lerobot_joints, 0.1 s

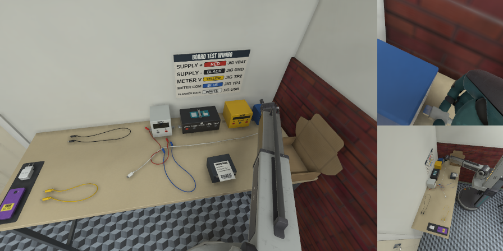R joints 20 80 275 -23 -55 79, 831 -328 35, 27 17 -95, 13 -98 -14, 0, tips 17 35 104, 19 59 104, 7 33 70, -8 29 64, -17 31 57. Torso joints 688. Base. Head 0 46. Camera 35 170 849, 69 0 -72, 0 -100 0
{"j1.pos": 20.0, "j2.pos": 79.9, "j3.pos": 275.0, "j4.pos": -23.5, "j5.pos": -55.0, "j6.pos": 78.7, "grip.pos": 0, "thumb_x.pos": 17.1, "thumb_y.pos": 35.1, "thumb_z.pos": 104.4, "index_x.pos": 19.1, "index_y.pos": 59.3, "index_z.pos": 103.9, "middle_x.pos": 6.7, "middle_y.pos": 32.6, "middle_z.pos": 69.8, "ring_x.pos": -7.9, "ring_y.pos": 28.9, "ring_z.pos": 64.2, "little_x.pos": -17.1, "little_y.pos": 31.2, "little_z.pos": 56.5, "t1.pos": 687.9, "forward.pos": 0.0, "left.pos": 0.0, "turn_left.pos": 0.0, "pan.pos": 0.0, "tilt.pos": 46.1}

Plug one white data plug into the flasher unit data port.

{"j1.pos": 20.0, "j2.pos": 80.0, "j3.pos": 277.7, "j4.pos": -23.5, "j5.pos": -55.2, "j6.pos": 78.6, "grip.pos": 0, "thumb_x.pos": 19.4, "thumb_y.pos": 55.0, "thumb_z.pos": 90.3, "index_x.pos": 23.4, "index_y.pos": 39.2, "index_z.pos": 87.9, "middle_x.pos": 6.7, "middle_y.pos": 32.8, "middle_z.pos": 69.5, "ring_x.pos": -8.1, "ring_y.pos": 29.1, "ring_z.pos": 62.8, "little_x.pos": -15.8, "little_y.pos": 30.4, "little_z.pos": 57.9, "t1.pos": 687.9, "forward.pos": 0.2, "left.pos": 0.1, "turn_left.pos": 0.0, "pan.pos": -0.1, "tilt.pos": 46.1}
